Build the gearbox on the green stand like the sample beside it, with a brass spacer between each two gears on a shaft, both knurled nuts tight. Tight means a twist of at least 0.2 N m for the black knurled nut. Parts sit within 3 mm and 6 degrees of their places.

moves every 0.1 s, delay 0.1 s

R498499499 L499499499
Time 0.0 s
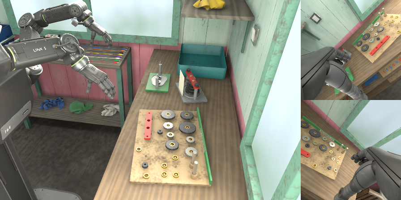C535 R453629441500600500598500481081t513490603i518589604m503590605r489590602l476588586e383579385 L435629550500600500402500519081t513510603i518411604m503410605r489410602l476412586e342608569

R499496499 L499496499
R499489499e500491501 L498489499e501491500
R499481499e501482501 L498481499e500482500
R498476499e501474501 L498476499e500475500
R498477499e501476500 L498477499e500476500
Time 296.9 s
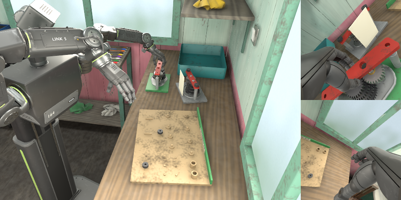C535 R474620426500600500589500454081t513490603i518589604m503590605r489590602l476588586e396567386 L513691615500600500401500515026t512480604i520441605m504441605r492464547l482465543e427627588

L499503499
L499503499
L499504499
L498504500
L498505500
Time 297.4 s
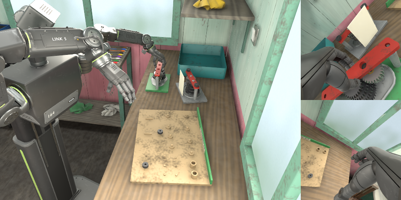C535 R474620426500600500589500454081t513490603i518589604m503590605r489590602l476588586e396567386 L513693615500600500401500515026t512480604i520441605m504441605r492464547l482465543e427628588

L498505500
L499505499
L499505499
L499505499
L498504499
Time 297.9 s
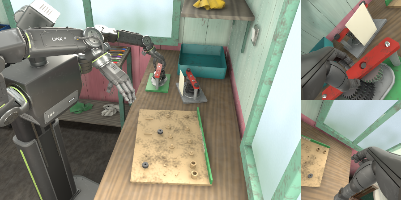C535 R474620426500600500589500454081t513490603i518589604m503590605r489590602l476588586e396567386 L513695615500600500401500515026t512480604i520441605m504441605r492464547l482465543e428629588

hold
hold
hold
L499499500
hold
hold
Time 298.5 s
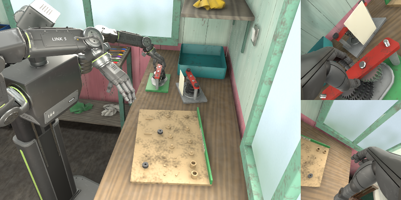C535 R474620426500600500589500454081t513490603i518589604m503590605r489590602l476588586e396567386 L513697615500600500401500515026t512480604i520441605m504441605r492464547l482465543e428629588

Lt502479493i498511497m500511496
L498498499t500493498i499504499m500504499
L498497499t500501500i500499500m500499500
L498495499t500501500
L500487497t500501500i501498500m500498500
L501480493t500501500i500498500m500498500
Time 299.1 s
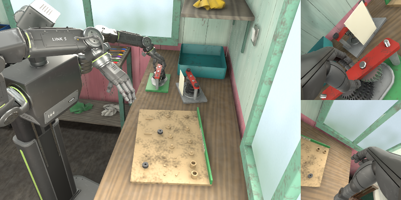C535 R474620426500600500589500454081t513490603i518589604m503590605r489590602l476588586e396567386 L513697615500600500401500515031t512482604i519440605m504440606r492464547l482465543e428629588

L505479483t500506500i500494500m500495500r500501501l500500501
L510485472500501500500t501510500i500490500m500491500l500501503
L516492459500502500500t501508500i500493500m501493500r500502505
L520497448t501504500r500501504l501501505
L523501440499502500500
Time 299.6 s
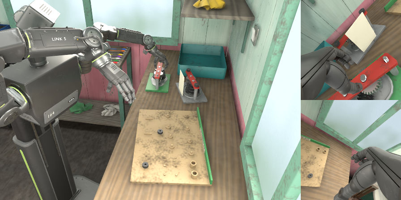C535 R474620426500600500589500454081t513490603i518589604m503590605r489590602l476588586e396567386 L516691608500600500401500515047t513491604i520430605m505431606r492465549l482466545e428625587

L524502436499502499500r500500502l501501503
L521504438499503499500l500500501
L516506442t500499500r500500502l500500501
L509508441500503500500l500500501
L503509438r500500502
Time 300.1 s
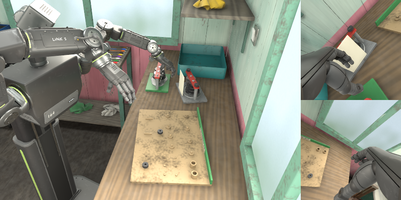C535 R474620426500600500589500454081t513490603i518589604m503590605r489590602l476588586e396567386 L525692584500600500402500518049t513491604i519430605m505430606r492466553l482467549e434620586

L500510433500502500500
L498511429499502500500
L498512426499503499500r500500501
L498512426
L497512427499503499500
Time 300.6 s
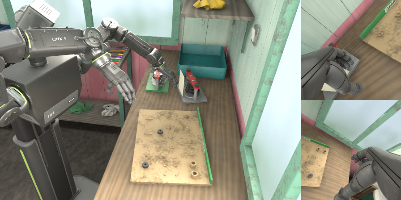C535 R474620426500600500589500454081t513490603i518589604m503590605r489590602l476588586e396567386 L527697557499600500402499521048t513491604i519430605m505430606r492466555l482467550e441618584

L496512427
L492511427500502500500
L488510428500502500500
L483510429500503500500
L479510430
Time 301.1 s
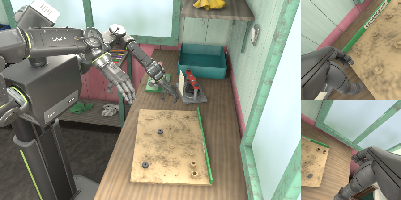C535 R474620426500600500589500454081t513490603i518589604m503590605r489590602l476588586e396566386 L525702528499600500403499525048t513491604i519430605m505430606r492466555l482467550e452627581

L477510430499503499500
L477509431
L478509434500502500500
L480508441500502500500
L483506452500502500500
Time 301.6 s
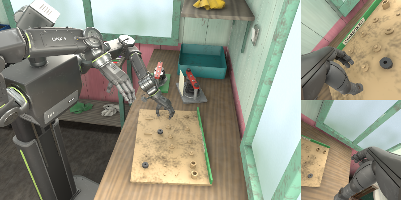C535 R474620426500600500589500454081t513490603i518589604m503590605r489590602l476588586e396566386 L517706500500600500404500528048t513491604i519430605m505430606r492466555l482467550e464640573

L487504465
L491502479
hold
hold
hold
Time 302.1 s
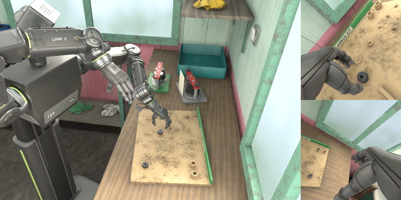C535 R474620426500600500589500454081t513490603i518589604m503590605r489590602l476588586e396566386 L512708486500600500404500530048t513491604i519430605m505430606r492466555l482467550e471648565

hold
L499506500t500496500i500505500m500504500
L500513499t500489499m500506499r500500499l500500499
L499519499t500498500i500501500m500502500r499500500l501500500e503505496
L499521499t500495500i500503500m500503500l501500500
L499519500t500502500i500501500m500500501r500500501l500500501
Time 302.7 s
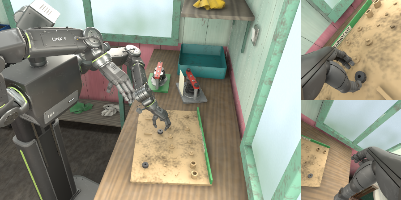C535 R474620426500600500589500454081t513490603i518589604m503590605r489590602l476588586e396566386 L512712486500600500405500530037t513484604i519434605m505435605r492466555l482467550e471650565

L499515500m500501500
L498510500
Lm500500499
hold
hold
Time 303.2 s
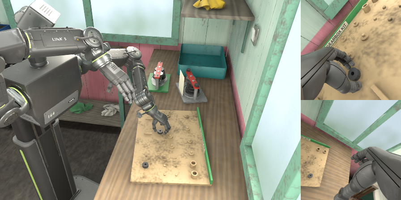C535 R474620426500600500589500454081t513490603i518589604m503590605r489590602l476588586e396567386 L512718486500600500405500530038t513486604i519435605m505436605r492466556l482467551e472651564

hold
Lt500495500i500506500m500505500
L499498500t500489501i500511500m500511501
Lt500489501i500511500m500511501
Lt500497500i500502500m500501500r500500499l500500499
Lt500493498i500503499m500501498r500500498l500500498
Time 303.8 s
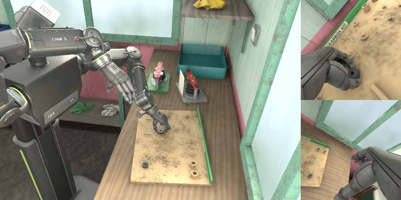C535 R474620426500600500589500454081t513490603i518589604m503590605r489590602l476588586e396567386 L512718486500600500405500530023t513479605i520443606m505444606r492466556l482467551e472651564

Lt501488496i499505498m500503497r500500497
Li499506498m500505498l501500498
L499499499t501487497i499509498m500507498r500500498l501499498
Lt501488497r500500498
Lr500500498l500500498
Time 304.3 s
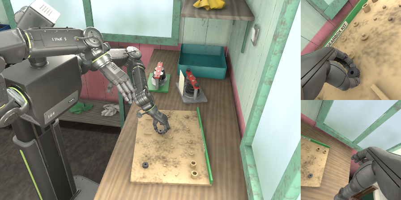C535 R474620426500600500589500454081t513490603i518589604m503590605r489590602l476588586e396567386 L512718486500600500405500530022t513477604i520443605m505443605r492466553l482467548e472651564

Li499507498r500500498l500500498
hold
Lr500500498l500500498
hold
L499497500
L499494500r500499498l500499499
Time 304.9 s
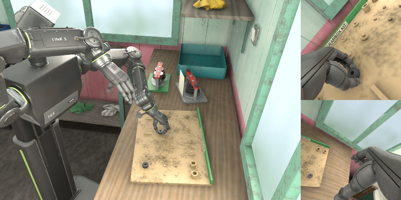C535 R474620426500600500589500454081t513490603i518589604m503590605r489590602l476588586e396567386 L512718486500600500405500530021t513478604i520444605m506444605r492466549l482466545e472651564

L499488501
L498480502
L498476509500498500500
L498476519500495500500r499499499l500499499
L498479534500490500500
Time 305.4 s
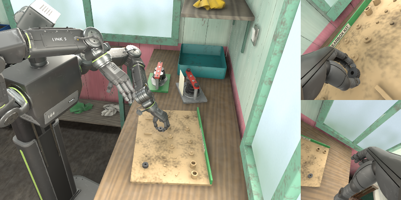C535 R474620426500600500589500454081t513490603i518589604m503590605r489590602l476588586e396567386 L512713487500600500404500529021t513478604i520444605m506444605r492465547l482466543e471649565

L498481548500486500500
L498482559500484500500
L497482566500482500500
L497481569500481500500
L497480570501480500500
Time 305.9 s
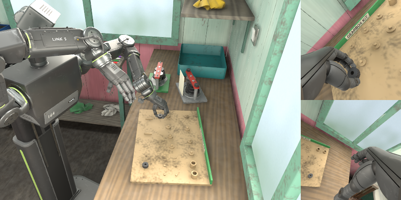C535 R474620426500600500589500454081t513490603i518589604m503590605r489590602l476588586e396567386 L512705506500600499401500512021t513478604i520444605m506444605r491464547l482465543e461637575

L497480570501480500500
L497480571501480500500
L498480571500480500500e459467511
L498480571500480500500t502487496i499508498m499505499r500499500
L497480571500480500500
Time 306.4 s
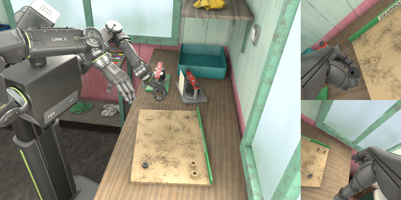C535 R474620426500600500589500454081t513490603i518589604m503590605r489590602l476588586e396567386 L511698534500600500401500484021t513478604i520444605m506444605r491464547l482465543e444620583

L497481572501480500500
L497480571501481500500
L497480571501481500500
L497480570501481500500
L497481569501481500500
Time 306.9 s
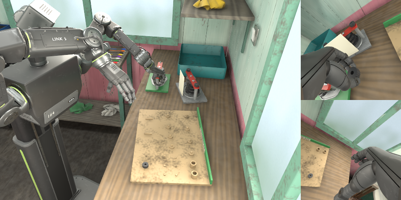C535 R474620426500600500589500454081t513490603i518589604m503590605r489590602l476588586e396566386 L511690563500600499409499458021t513477604i520444605m505444605r491464547l482465543e430610584

L497482562501482500500
L498485553500485499500
L498489540500488499500
L498496528500492499500
L498499516501495500500
